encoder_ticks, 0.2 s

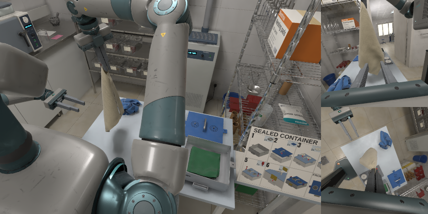R joints 125 -3 -100 80 -63 89 23, 560 121 503, 15 -9 -98, 81 -55 18, 2. L joints 50 68 -72 82 164 -73 70, 541 329 236, 2 -99 -17, -100 -2 0, 45. Torso joints 863. Base. Camera -52 -285 912, 71 19 -68, 27 -96 2
3467,2013,909,2962,1327,3060,2314,2,2614,2817,1230,2975,3912,1220,2847,45,863,0,0,2048

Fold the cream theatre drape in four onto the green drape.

3459,2017,903,2928,1373,3062,2386,3,2613,2817,1230,2975,3912,1220,2847,45,863,0,0,2048
